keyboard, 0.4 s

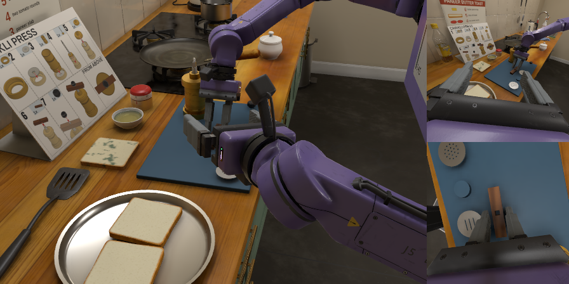R 2 576 951, -12 91 -41, -96 1 28, 32. L 12 329 555, -38 17 91, 92 13 36, 94. Base. Camera 616, 0 55 84, 100 1 0

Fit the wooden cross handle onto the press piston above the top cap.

R> a1 f5 s3
